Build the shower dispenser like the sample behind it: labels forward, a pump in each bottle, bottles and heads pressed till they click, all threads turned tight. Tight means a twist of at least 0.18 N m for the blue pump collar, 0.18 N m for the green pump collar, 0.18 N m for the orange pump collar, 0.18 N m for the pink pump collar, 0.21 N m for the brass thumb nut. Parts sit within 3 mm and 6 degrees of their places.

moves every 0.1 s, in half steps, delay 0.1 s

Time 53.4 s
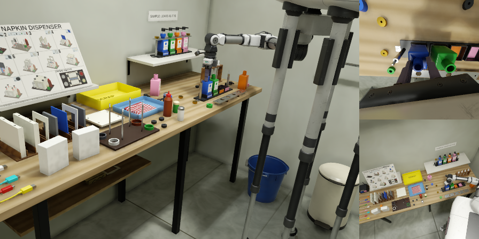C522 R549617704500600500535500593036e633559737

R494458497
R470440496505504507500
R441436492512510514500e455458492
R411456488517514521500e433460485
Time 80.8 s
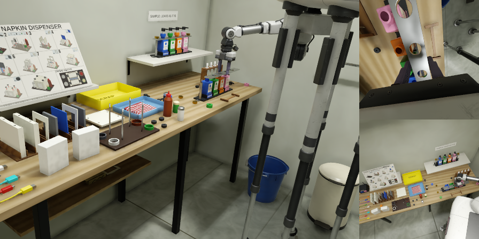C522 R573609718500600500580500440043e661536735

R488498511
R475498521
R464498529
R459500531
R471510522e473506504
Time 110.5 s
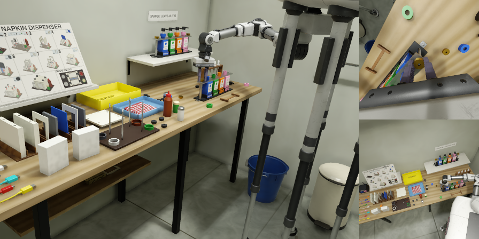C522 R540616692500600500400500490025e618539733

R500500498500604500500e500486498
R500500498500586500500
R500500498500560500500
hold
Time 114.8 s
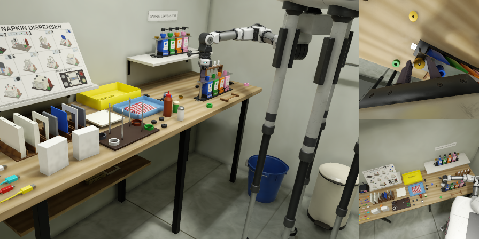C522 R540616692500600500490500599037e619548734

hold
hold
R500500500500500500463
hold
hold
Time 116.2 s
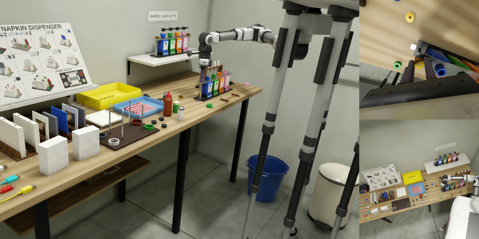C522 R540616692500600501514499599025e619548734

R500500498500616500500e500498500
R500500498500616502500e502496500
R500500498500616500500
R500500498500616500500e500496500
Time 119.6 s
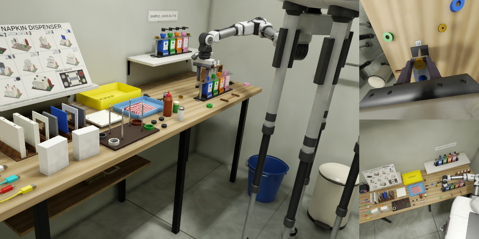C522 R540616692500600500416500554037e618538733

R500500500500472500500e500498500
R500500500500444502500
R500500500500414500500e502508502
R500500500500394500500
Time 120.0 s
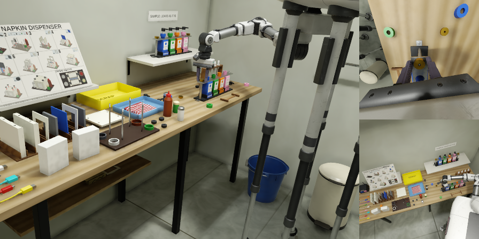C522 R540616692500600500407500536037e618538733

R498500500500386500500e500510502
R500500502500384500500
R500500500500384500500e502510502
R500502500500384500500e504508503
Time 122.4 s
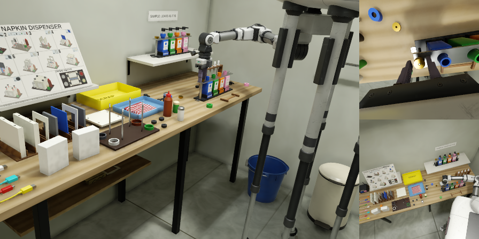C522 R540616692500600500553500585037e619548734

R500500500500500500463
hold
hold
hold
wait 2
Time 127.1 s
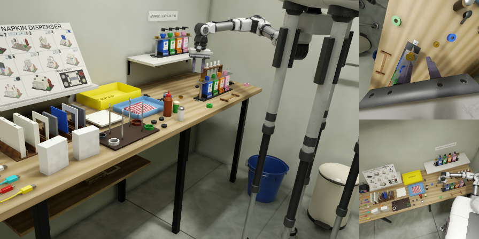C522 R530606692500600499402500478037e611537730

R451550501502420500500e454540485
R451550501502420502500e460540486
R451552501500420502500e460542484
R451556501500422502500e462538483
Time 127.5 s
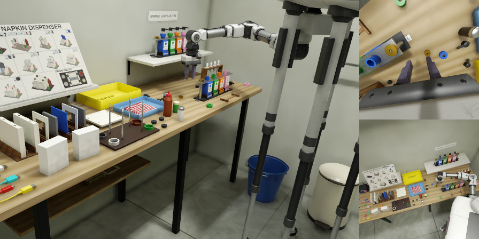C522 R521615692500600500426500433037e604544728

R458570500500432500500e462544481
R468578500500446500500e468546483
R482568499500468502500
R492546501502486502500
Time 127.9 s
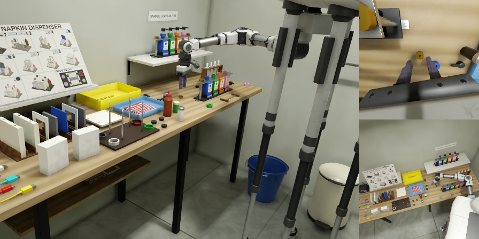C522 R513631692501600500464500407037e596555724

R498522500
R500508498500500500500
hold
hold
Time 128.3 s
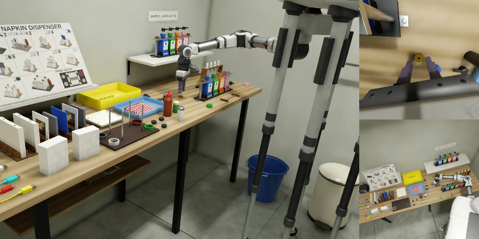C522 R512634692500600500465500406037e595557723

hold
R500502502500510500503
R500506502500522500500
R500512502500538498500e496502497
R498518500500546498500e493504495
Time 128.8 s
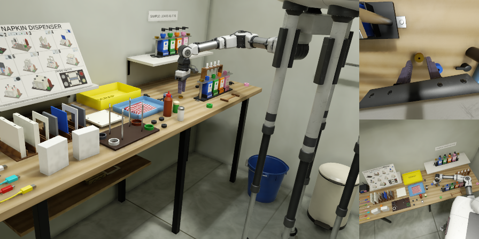C522 R512635692500600500455500411037e595557723

R498526500500536500500e498510498
R500532500500520500500
R500532500500508500500
R500524500
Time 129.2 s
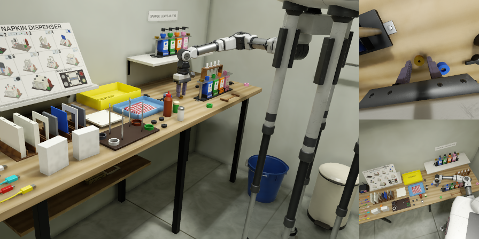C522 R512641692501600500436500423040e594559723

hold
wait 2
R500500500500500500460
hold
hold
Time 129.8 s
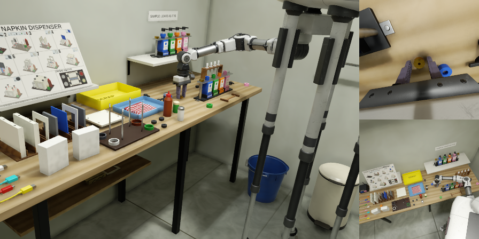C522 R512643693501600500436500423040e594561722

hold
hold
hold
hold
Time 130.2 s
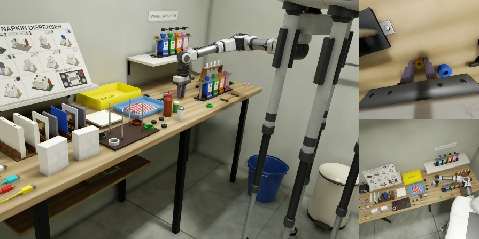C522 R512643693501600500436500423025e594561722

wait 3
R500480500
R500456500
R503424505500496500500
R511404510500488500500
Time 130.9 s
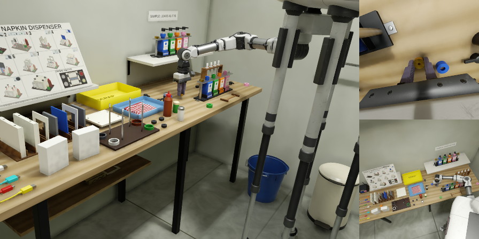C522 R512637693500600500436500423025e595559723

R525400522500470500500e530438518
R542410534500452500500e551440527
R556434548500436500500e566462533
R567456558500428500500e574478535
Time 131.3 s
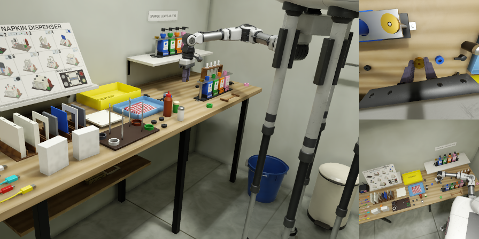C522 R518617698500600500458500409025e602548727

R571474558500422498500e574486531
R571478558500420498500e575490527
R569480558500420500500e576490523
R568480560500422500500
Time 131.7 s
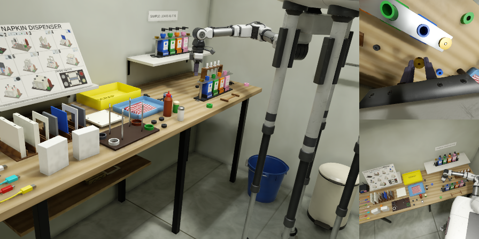C522 R535611712500600500521500402025e622544735

R568480560500420500500
R568480560500420500500e579498513
R568480560500420500500e578496509
R569480558500420500500e574496504
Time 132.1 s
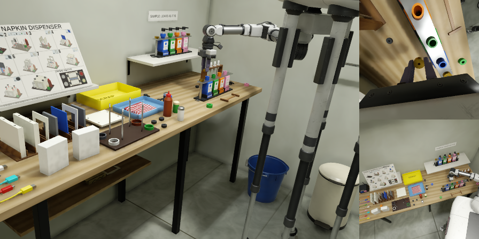C522 R548607723500600500566500424025e635544737

R571480558500420500500e575496500
R570480560502420500500e571498498
R568478560502422500500e569500496
R569480558500422500500e566502493
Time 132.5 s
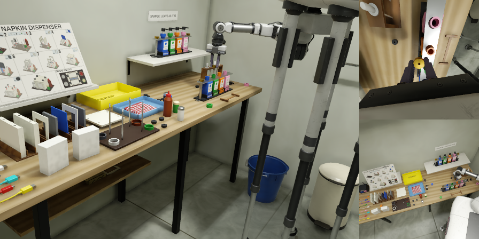C522 R562602735500600500596500473025e651543738

R569480558500420500500e566498489
R569480558500420500500e560502488
R571480558500420500500e560502486
R569484558502422500500e557504486
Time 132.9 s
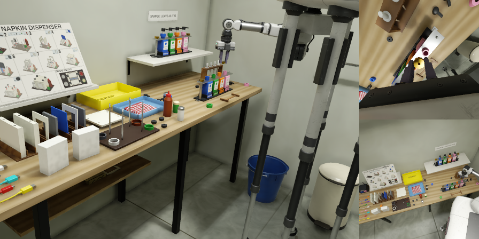C522 R577598748500600500596500529025e665544736

R561508553502428500500e544512488
R551532543500440498500
R531542526500464500500
R512536512500486500500
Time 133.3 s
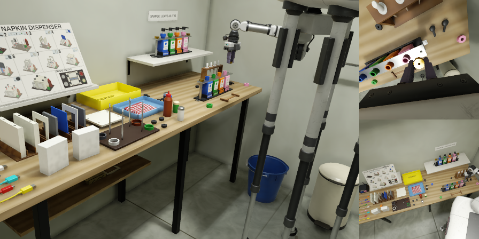C522 R590602758500600500571500571025e676548733

R502522502
hold
hold
hold
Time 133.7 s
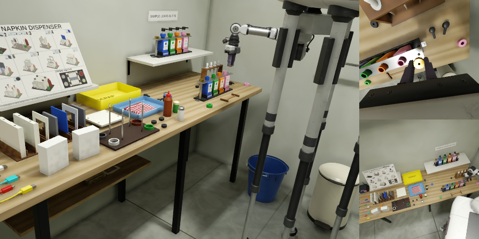C522 R590605758500600500570500572025e676550733

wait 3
R498510500
R496524501
R496532501
R498530502
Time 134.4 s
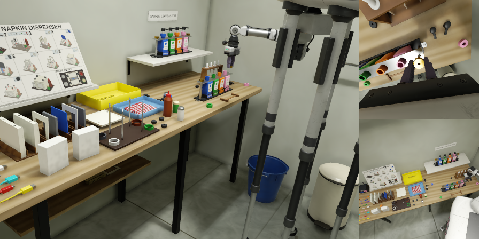C522 R589609758500600500570500572025e676552733

R500524500
R502518500502498500500e504504499
Re504498499
R500502500500500500500
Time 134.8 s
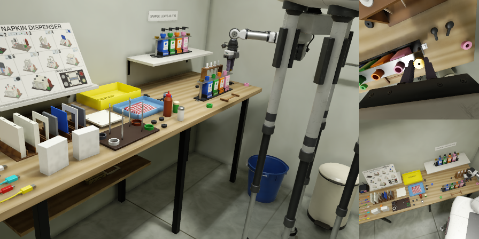C522 R589613759500600501569500572025e676553733

hold
hold
R500506500
R500512500500504500500
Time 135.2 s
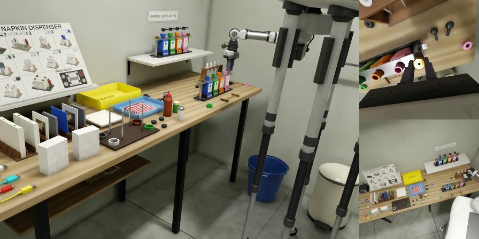C522 R589613759500600500569500572025e676553733

R500510500500528500500
R500504500500558500500e500498502
R500504500500588500500
R500504500500608500500
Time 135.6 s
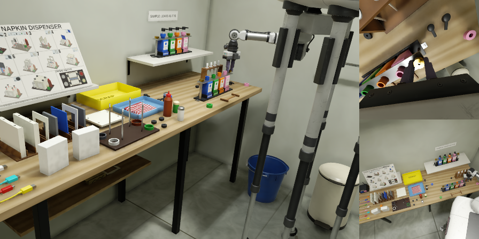C522 R589615758500600500591500541025e676554733

R500504500500618500500e500502500
R500504500500620500500
R500504500500620500500e500502500
R500504500500620500500
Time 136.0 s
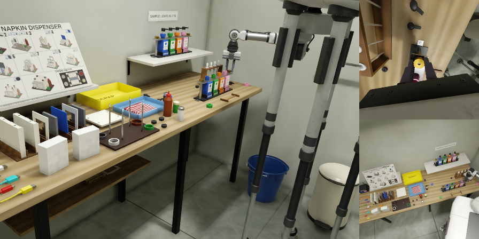C522 R589615758500600501595500468025e676555733

R500504500500620500500e500502500
R500504500498620500500
R500504500500620500500e500502500
R500504500500620500500e500500500
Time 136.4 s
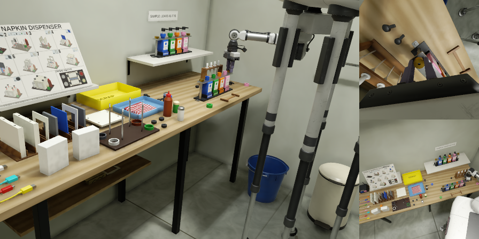C522 R589615758501600501527500404025e676555733

R500504500500620502500
R500504500500620502500e500502500
R500504500498620500500
R500504500498620500500e500504500
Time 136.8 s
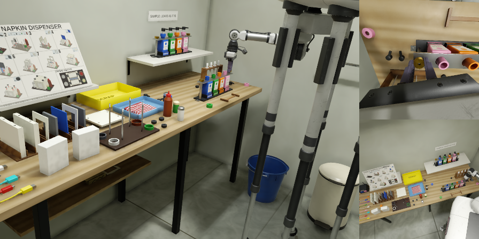C522 R589615758500600501454501411025e676556733

R500504500500620500500
R500504500500620500500e500504500
R500504502500620502500
R500504502500620502500e504502499
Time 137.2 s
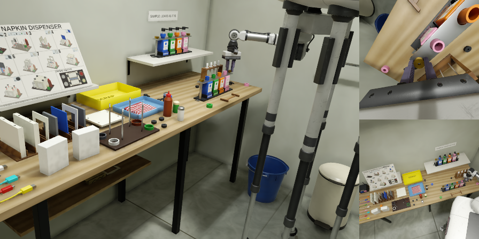C522 R589615758501600500402501478025e676556733

R500504502500622502500
R500504500500622500500e500502500
R500504500500620500500
R500504500500616502500e504504499
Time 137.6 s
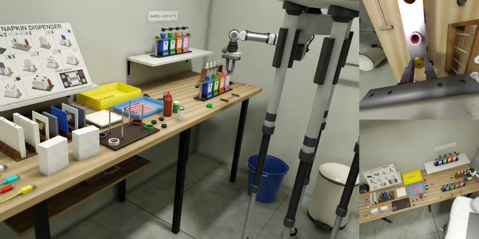C522 R589615758501600500427500569025e676557733

R500502502500600500500
R500502500500578500500
R500502500500546500500
hold
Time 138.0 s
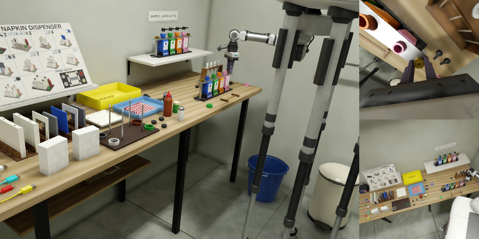C522 R589615758500600500475500597025e676558733

hold
hold
R500504500500500500512
hold
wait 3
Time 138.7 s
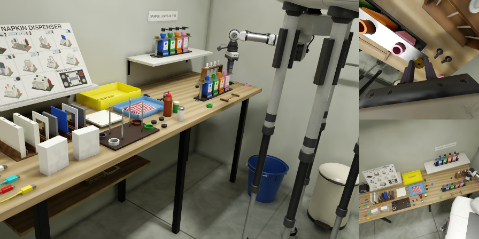C522 R589615758500600500477500597036e676558733

hold
R500498500500486500500
R500498500500460500500e500492500
R500500500500428500500
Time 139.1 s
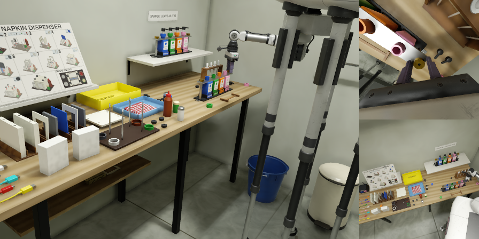C522 R589615758500600500473500596037e676558733

R500500500500404500500
R500500500500390500500e500498500
R500500502500386500500
R500500500500386500500e500494500
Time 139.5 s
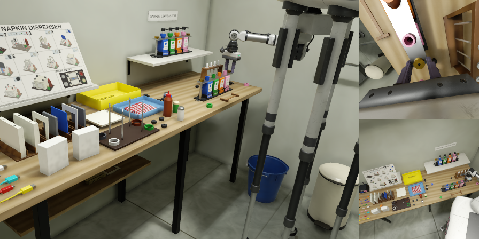C522 R589615758500600500421500561037e676558733

R500500500500386500500
R500500500500386500500e500494500
R500500500500386500500
R500500500500384500500e502490500
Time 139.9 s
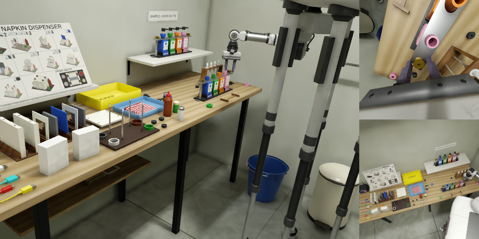C522 R589615758500600500401500483037e676557733

R500500500500384500500
R500500500500386500500e500496500
R500498500500386500500
R500500500500386500500e500498500
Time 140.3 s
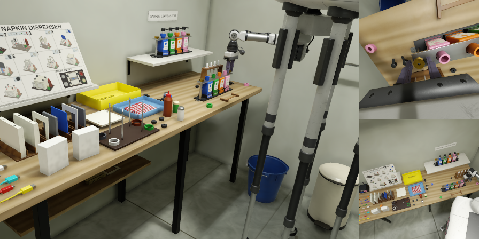C522 R589615758500600500455500411037e676556733

R500502500500386500500
R500500500502386500500e500496500
R500500500502384500500
R500500500500384500500e500496500
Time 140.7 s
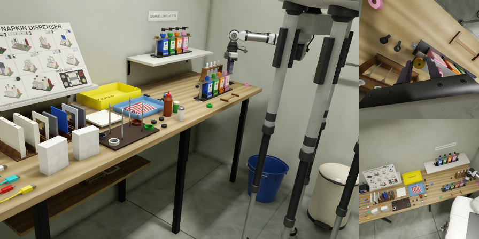C522 R589615758500600500526500403037e676556733

R500500500500386500500
R500500500500386500500e502492500
R500500500500386500500
R500500500500386500500e500496500
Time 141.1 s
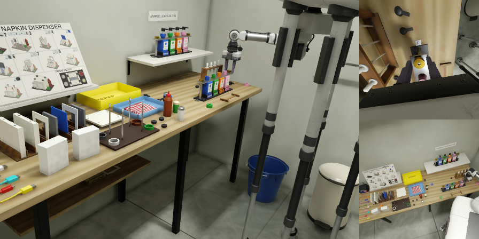C522 R589615758500600500593500464037e676555733

R500500500500386500500
R500500500500384500500e500500500
R500500500500384500500
R500500500502396500500e500498500
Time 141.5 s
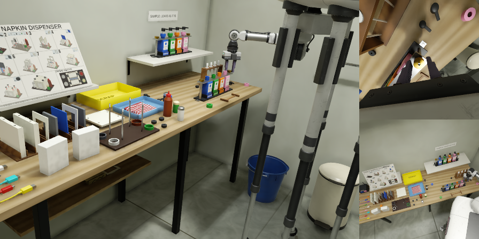C522 R589615758500600500594500535037e676555733

R500500500502414500500
R500500500500442500500
R500500500500472500500
hold
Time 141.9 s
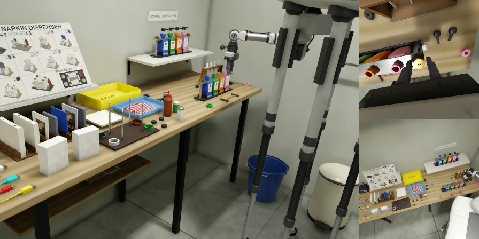C522 R589615758500600500555500583037e676555733

hold
R500500500500500500463
Re500490502
hold
hold
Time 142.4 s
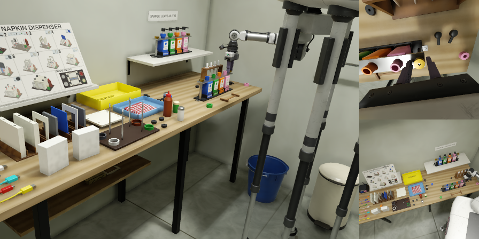C522 R589615758500600501552499585030e676554733

R500500500
hold
R500500500500506500500
R500500500500528500500
R500500500500556500500
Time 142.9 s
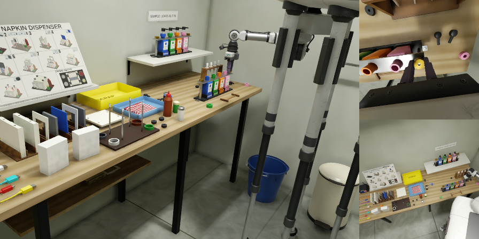C522 R589615758500600501555499583025e676554733

R500500500500584500500e500504500
R500500500500604500500
R500500500500612500500e502498500
R500500500500614502500
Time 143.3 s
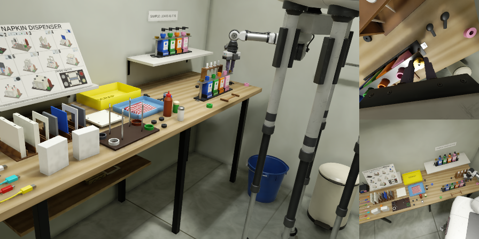C522 R589615758500600501594499534025e676555733

R500500500500616502500e500496500
R500500500500616502500
R500500500500614502500
R500500500500614502500e500502500
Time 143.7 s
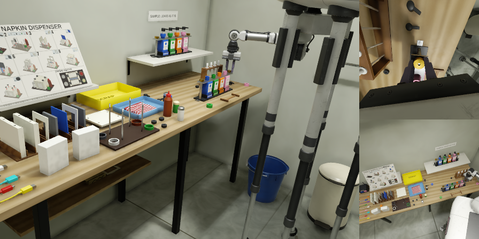C522 R589615758501600501588500453025e676555733

R500498500500616502500
R500498500500616502500
R500498500500614502500e500500500
R500498500500614500500
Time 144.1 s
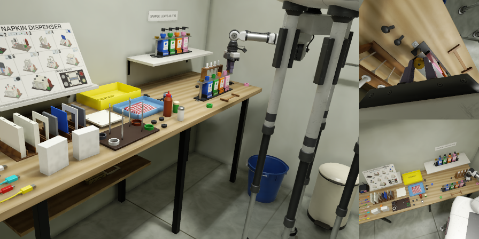C522 R589615758500600500525500403025e676555733

R500498500500614500500
R500498500500616502500e500502500
R500498500500616500500
R500498502500614500500
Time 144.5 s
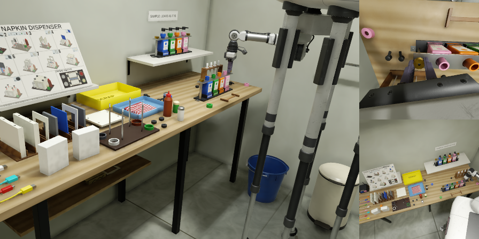C522 R589615758500600500454500411025e676556733

R500498502500614502500e500500500
R500498502500616500500
R500498502500616500500
R500498502500614502500e502504498
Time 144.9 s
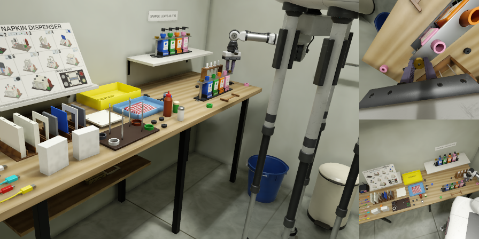C522 R589615758501600500403501474025e676556733

R500498502500614500500
R500498502500616500500e500500500
R500498502500616500500
R500498502500612500500e500504500
